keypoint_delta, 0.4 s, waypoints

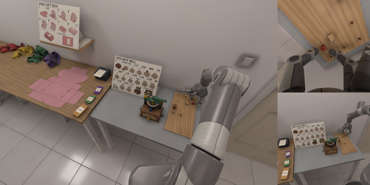R 456 847 677, -2 100 4, -51 -5 86, 33, tips 0 -29 176, 30 125 157, 0 27 178, -30 122 159. Base. Camera 901, 0 74 67, 100 0 0

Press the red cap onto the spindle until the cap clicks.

R500512500501501496498500504t500500500i500500500m500500500r500503497 B500500500
